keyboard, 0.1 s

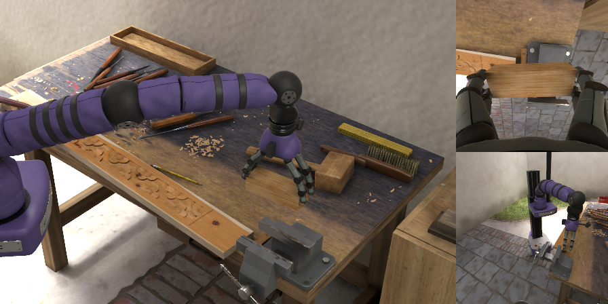R 124 1001 1293, 0 100 0, 83 0 -55, 126, tips 18 -79 143, 18 75 145, -18 75 145, -18 -78 144. Camera 1204, 0 58 82, 100 -1 0

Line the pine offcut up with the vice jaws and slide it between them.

> r1 s21 e1 x4
